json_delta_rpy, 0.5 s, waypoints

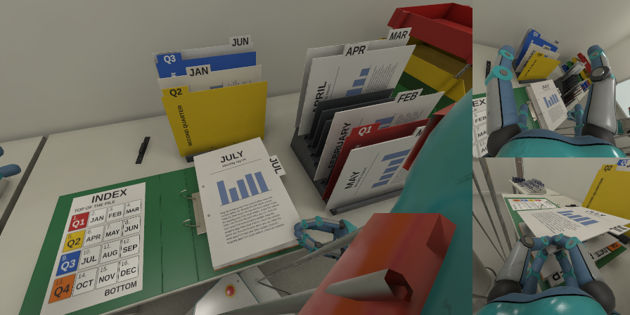R 136 -228 805, 82 57 -11, 40 -69 -60, 2, tips 0 -7 121, 7 0 123, 0 8 122, -7 0 122. L 450 90 1075, 31 -93 -18, 6 -17 98, 126, tips 0 73 123, 73 0 123, 0 -73 123, -73 0 123. Base. Head -40 52. Camera 133 -48 1215, 47 -40 -79, -64 -77 0

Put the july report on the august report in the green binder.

{"right": {"position": {"x": 0.0, "y": 0.0, "z": -24.0}, "rotation": {"roll": 0.5, "pitch": -0.5, "yaw": -0.5}, "grip": 0.00, "thumb": {"thumb_x": 1.0, "thumb_y": 24.0, "thumb_z": -18.1}, "index": {"index_x": -40.0, "index_y": 1.0, "index_z": -49.0}, "middle": {"middle_x": 2.0, "middle_y": -36.0, "middle_z": -34.0}, "ring": {"ring_x": 36.9, "ring_y": 1.0, "ring_z": -41.0}}, "left": {"position": {"x": -0.1, "y": -0.1, "z": -0.2}, "rotation": {"roll": 0.6, "pitch": 0.2, "yaw": -0.1}}}
